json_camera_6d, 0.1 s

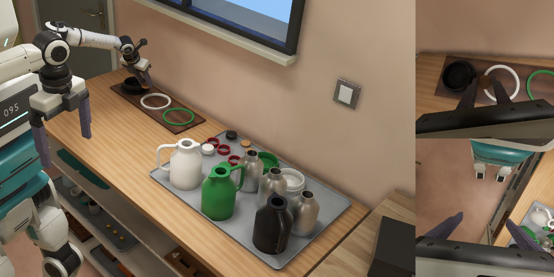R -342 21 1102, -5 81 58, 48 -49 73, 128. L -284 -257 2087, 21 50 84, 85 33 -41, 40. Base. Camera 1107, 5 -81 -58
{"right": {"position": [-0.342, 0.021, 1.102], "rotation": [-0.878, -0.312, 0.362, 0.475, -0.490, 0.731], "gripper": 0.128}, "left": {"position": [-0.284, -0.257, 2.087], "rotation": [0.484, -0.801, 0.353, 0.849, 0.334, -0.409], "gripper": 0.040}, "base": [0.000, 0.000, 0.000]}

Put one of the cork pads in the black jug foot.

{"right": {"position": [-0.342, 0.021, 1.102], "rotation": [-0.878, -0.312, 0.362, 0.475, -0.490, 0.731], "gripper": 0.128}, "left": {"position": [-0.317, -0.286, 2.121], "rotation": [0.356, -0.846, 0.396, 0.924, 0.257, -0.282], "gripper": 0.034}, "base": [0.000, 0.000, 0.000]}
